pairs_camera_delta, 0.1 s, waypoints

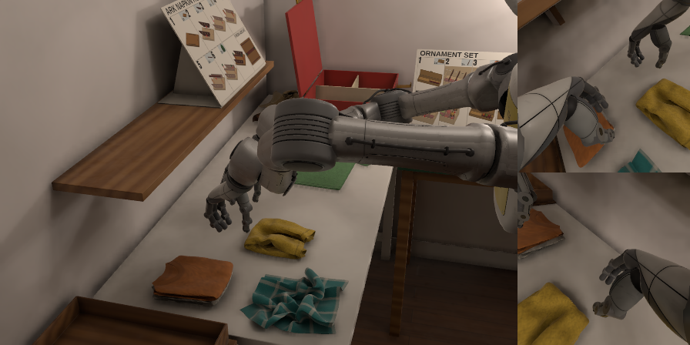R -41 71 1628, 11 94 33, -99 6 15, 46, tips 14 20 134, 24 82 135, 7 82 135, -11 82 131. L -55 124 1422, 20 85 48, 81 13 -57, 44, tips 14 -21 134, 25 -81 135, 7 -81 136, -11 -82 132. Base. Camera 888, -4 -89 -45

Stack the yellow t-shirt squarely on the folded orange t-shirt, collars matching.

R: position x=+7 y=-18 z=+17 rotation rx=-2.6 ry=-1.8 rz=-2.1 thumb thumb_x=+0 thumb_y=+0 thumb_z=+0 index index_x=+1 index_y=+0 index_z=+0 middle middle_x=+0 middle_y=+0 middle_z=+0 ring ring_x=+0 ring_y=-1 ring_z=+0 | L: position x=-20 y=-3 z=+67 rotation rx=+0.9 ry=-1.2 rz=-2.1 grip=+1 thumb thumb_x=+0 thumb_y=+0 thumb_z=+0 | base forward=+0 left=+0 turn_left=+0.0
